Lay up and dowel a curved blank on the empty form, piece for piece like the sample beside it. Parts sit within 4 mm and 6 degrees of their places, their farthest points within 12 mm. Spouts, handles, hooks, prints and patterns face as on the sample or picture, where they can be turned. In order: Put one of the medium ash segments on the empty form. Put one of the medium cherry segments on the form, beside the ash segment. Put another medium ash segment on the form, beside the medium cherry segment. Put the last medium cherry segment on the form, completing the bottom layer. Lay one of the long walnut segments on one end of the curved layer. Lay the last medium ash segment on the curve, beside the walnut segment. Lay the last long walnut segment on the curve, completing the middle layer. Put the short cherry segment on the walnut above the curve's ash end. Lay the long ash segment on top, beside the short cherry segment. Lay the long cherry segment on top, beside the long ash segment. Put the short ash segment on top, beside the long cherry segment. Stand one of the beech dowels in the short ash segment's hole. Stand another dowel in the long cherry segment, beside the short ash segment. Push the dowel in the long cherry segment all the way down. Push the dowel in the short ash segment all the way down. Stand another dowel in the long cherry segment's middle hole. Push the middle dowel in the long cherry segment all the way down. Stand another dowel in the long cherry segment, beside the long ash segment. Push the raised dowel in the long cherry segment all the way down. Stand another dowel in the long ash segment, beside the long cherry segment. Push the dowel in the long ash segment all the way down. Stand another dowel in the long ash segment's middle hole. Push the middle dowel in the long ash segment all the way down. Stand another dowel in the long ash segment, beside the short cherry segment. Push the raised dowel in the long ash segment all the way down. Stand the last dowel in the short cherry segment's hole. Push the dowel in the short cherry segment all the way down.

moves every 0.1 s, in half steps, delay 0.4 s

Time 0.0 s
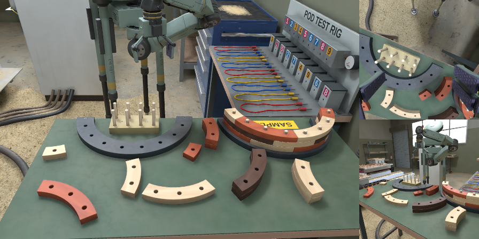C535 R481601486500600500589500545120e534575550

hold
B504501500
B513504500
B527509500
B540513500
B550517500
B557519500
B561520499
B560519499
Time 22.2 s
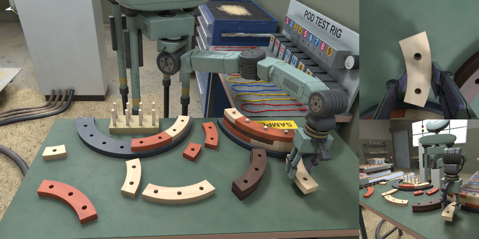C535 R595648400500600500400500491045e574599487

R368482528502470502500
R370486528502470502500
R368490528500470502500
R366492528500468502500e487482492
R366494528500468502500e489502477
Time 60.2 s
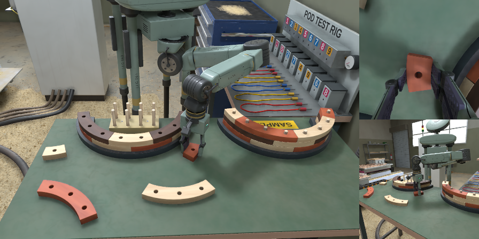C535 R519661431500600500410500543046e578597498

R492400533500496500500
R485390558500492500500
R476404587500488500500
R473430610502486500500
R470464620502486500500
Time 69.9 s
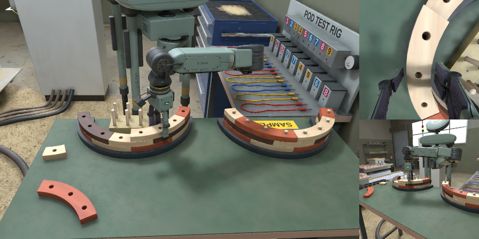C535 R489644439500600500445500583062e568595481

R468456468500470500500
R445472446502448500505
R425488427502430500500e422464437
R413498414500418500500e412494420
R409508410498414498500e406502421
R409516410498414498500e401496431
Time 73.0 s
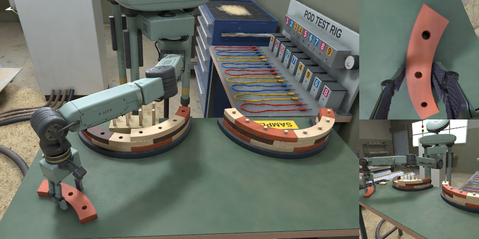C535 R428661378500600500449500414048e491603444

R500494502500502500500
R501468510500514500500
R504438520500532500500
R507426539500562500500
R509430557500588500500
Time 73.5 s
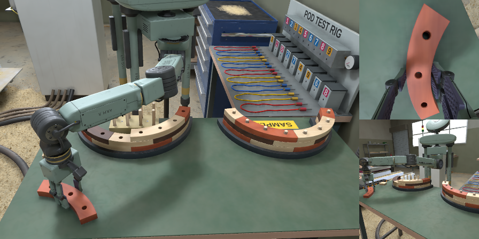C535 R428661378500600500449500414046e491603444

R512440567500602500500
R514450569502604500500
R513460571502606500500
R512466569502602500500
R512468569502604500500
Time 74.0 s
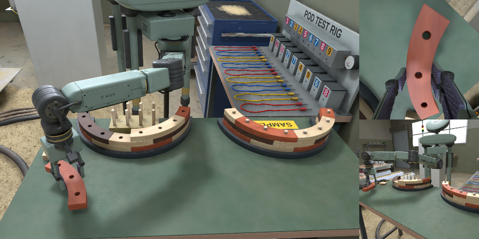C535 R430646388500600499414499449046e501593446

R510470569502606500500
R510474569502604500500
R512478569502604500500
R512482569502604500500
R510486569502604500500
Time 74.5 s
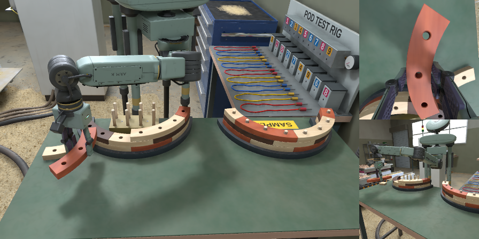C535 R433636406500600499409500541046e513589448

R510490567502604500500
R512494567500602498500e518526496
R511504559500590500500e520512502
R508514551502578500500e521498508
R506528532502550500500e515502504
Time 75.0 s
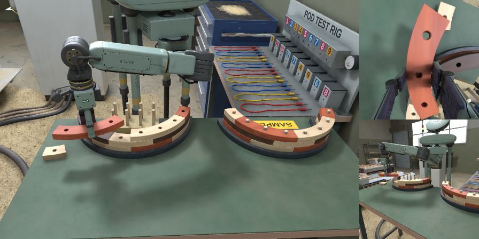C535 R436632424500600500479500598046e521591450

R506536515502524500500
R504526503502508500500
R502508500
hold
hold
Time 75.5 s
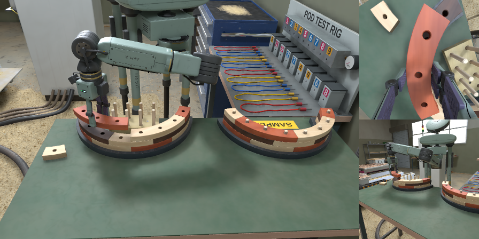C535 R438635436500600500543500590046e526594450

R502512500
R504524498
R506528497
R504524498
R502518500
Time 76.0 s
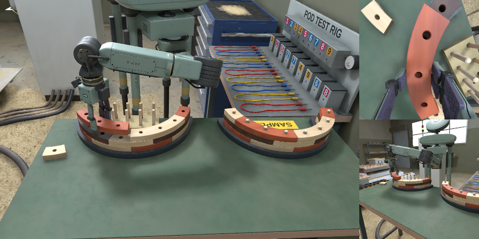C535 R439638436500600500544500590046e526595450

R502514500
hold
R502502500500500500516
hold
hold
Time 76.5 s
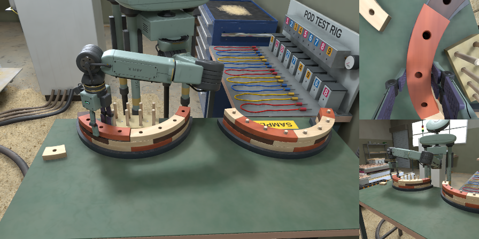C535 R440644436500600500544500590046e528598450

hold
hold
hold
R498496500
R498476500
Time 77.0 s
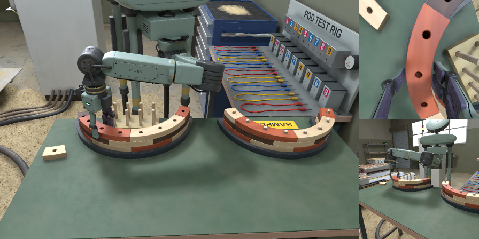C535 R440644436500600500544500590062e528598450

R494454499500496500500
R469448492500484500500
R438458483500468500505
R404474473500450500500
R383492468500440500500
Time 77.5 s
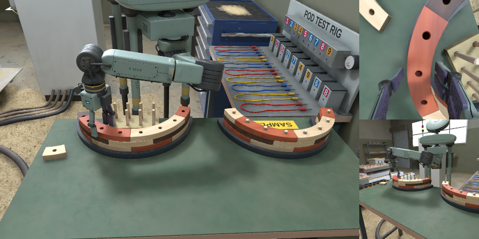C535 R439640435500600500543500590062e527596450

R379516466500438500500
R383538468498438500500
R404562473498450500500
R431576482498464500500
R462572488498480502500
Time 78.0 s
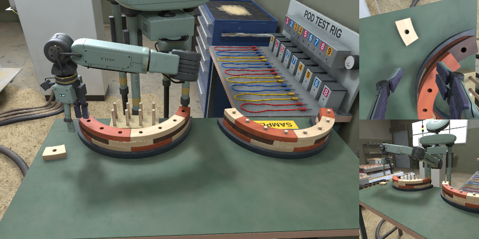C535 R415635429500600501502499600067e502589447

R483558494498490502500
R496532498
hold
hold
hold
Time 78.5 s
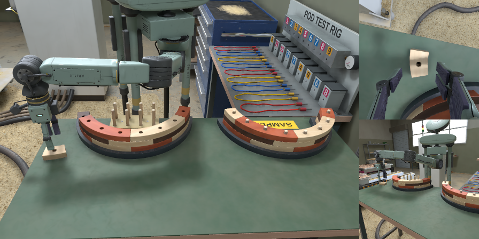C535 R400650425500600501473499596067e487596446

R502522500
R502542500498500500500
R502548500
R500536500500500500460
R500520500500500500460
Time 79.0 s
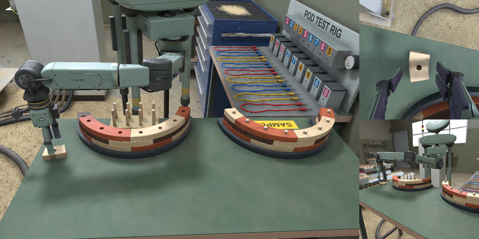C535 R399653425500600500473500596067e487597445

R500506500500500500460
R500500500500500500460
R500500500500500500460
R500500500500500500460
R500500500500500500490
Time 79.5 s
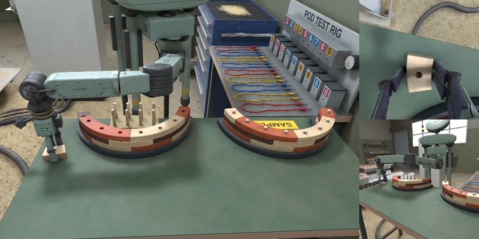C535 R400661425500600500473500596055e488601444

R500500500500500500490
R500496500500500500490
R500470502500502500500
R503440506500506500500
R508408519500520500500
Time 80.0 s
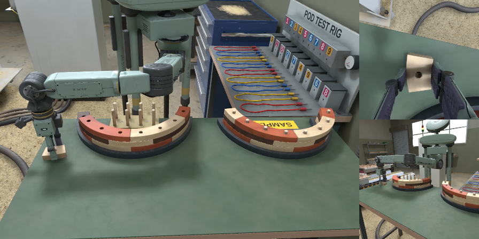C535 R400661425500600500473500596046e488601444

R514396535500538500500
R523402556500562500500
R531418573500580500500
R536440582502592500500
R536464584502594498500
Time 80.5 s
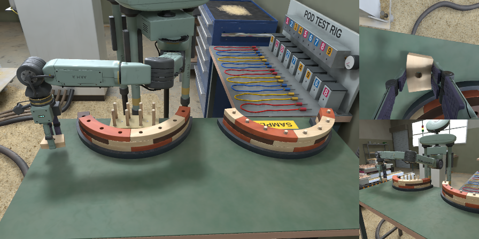C535 R401644428500600499487501599046e490593446

R534484584502592498500e526514495
R534498582502592498500e523524491
R531512573502582498500e519530490
R525524559502566500500
R517534538502542500500
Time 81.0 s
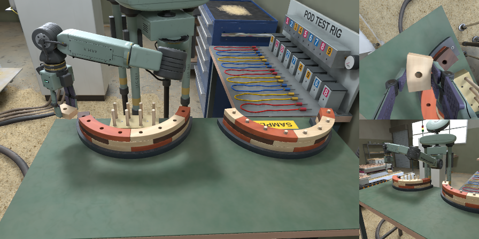C535 R410630449499600499561501579046e499589447

R508534513502518500500
R502524502502506498500
hold
R500502500500500500500
R500500500
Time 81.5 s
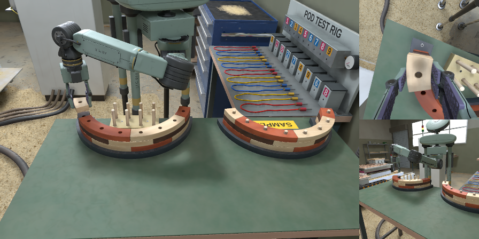C535 R416636461500600500591500541046e502596445

R500502500
R502510498
R503522496
R503526496500498500500
R502524496
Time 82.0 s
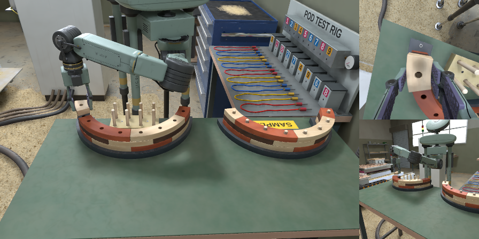C535 R416638462500600500592500540046e502597445

R500518496
R502514498
hold
R500502500500500500516
R500500500500500500500
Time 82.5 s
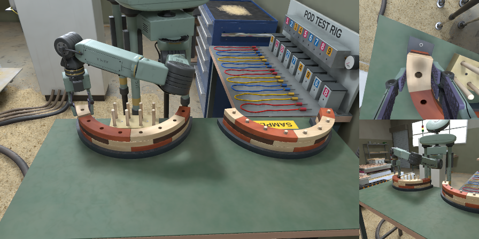C535 R416643460500600500591500541046e503599444

hold
hold
hold
hold
R500496500
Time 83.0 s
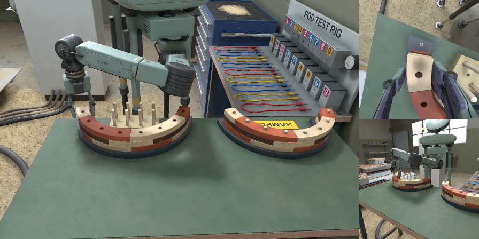C535 R416644460500600500591500541061e504600444

R500476500
R504454502
R521446510
R547448521500500500468
R575458533e573458523
R592472543500502500500e592460531
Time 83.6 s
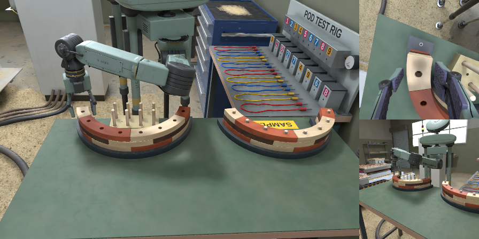C535 R416641460500600500591500541062e504597445

R594488543
R583504538
R557518525
R532526516
R513520506
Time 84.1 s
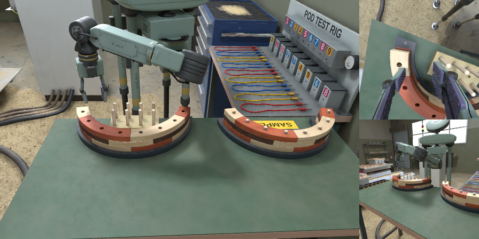C535 R433630468499600499592501540046e522590450

R504510502
hold
hold
R498518500
R498536502
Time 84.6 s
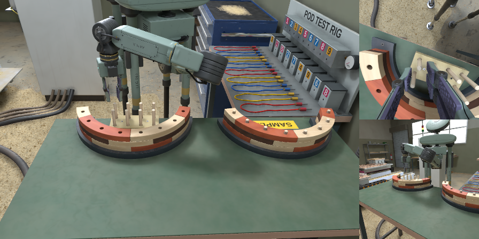C535 R443634473499600500592501540030e530593452

R500540502
R500532500500500500470
R500518500
hold
hold
